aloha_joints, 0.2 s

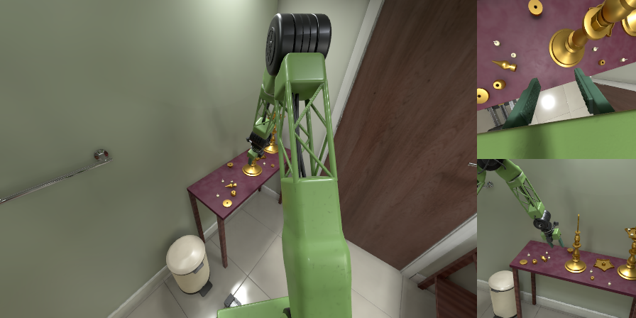R joints 3 34 117 43 3 -87, 855 -37 891, 44 1 -90, 60 -75 28, 63. Torso joints 566. Base. Head -9 35. Camera 27 182 1504, 81 -12 -58, -15 -99 0
[0.059, 0.601, 2.042, 0.748, 0.056, -1.521, 0.61, 0.566, 0.000, 0.000, 0.000, -0.150, 0.619]

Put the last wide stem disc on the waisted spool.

[0.031, 0.604, 2.085, 0.690, -0.009, -1.496, 0.61, 0.566, 0.000, 0.000, 0.000, -0.148, 0.620]
